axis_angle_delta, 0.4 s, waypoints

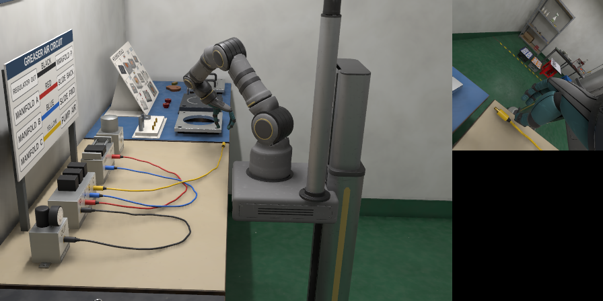R 213 -382 908, -3 -6 -100, -100 6 2, 26, tips 12 20 104, 20 58 105, 6 59 106. Base. Camera 195 1597 1558, 0 -94 -35, -100 -1 3

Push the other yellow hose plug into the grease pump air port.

position: 0.5 0.0 -5.5; gripper: 2.6; thumb: 0.1 0.0 0.0; index: 0.0 0.1 0.0; middle: 0.1 0.1 0.0
base: 0.0 0.0 0.0
